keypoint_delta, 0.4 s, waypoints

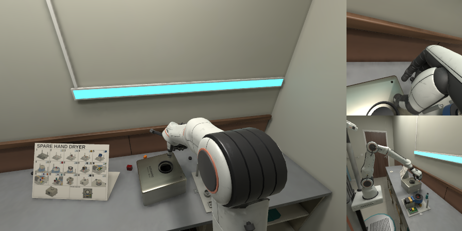R -5 603 674, -17 98 11, 40 -3 92, 22, tips 21 36 177, 22 97 178, 9 62 105, -14 57 94, -30 55 85. Base. Camera 776, 0 47 88, 100 0 0

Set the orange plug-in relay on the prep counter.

R368519564501499515510499500t500500500i500500500m500500499r500500500l500500500 B500500500
